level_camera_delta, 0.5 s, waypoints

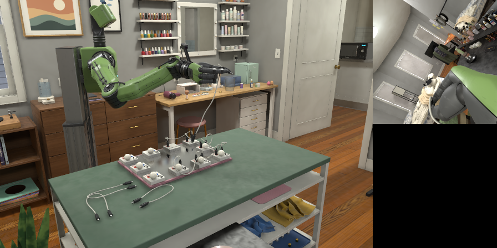R 127 123 1018, 98 -1 -22, -21 15 -97, 0, tips 13 36 125, 16 57 126, 6 44 65, -10 42 59. Base. Camera 1415, -1 29 96, 100 2 0

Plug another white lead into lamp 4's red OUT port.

R500500500500500500501t501509497i501491498m500500500r500500500
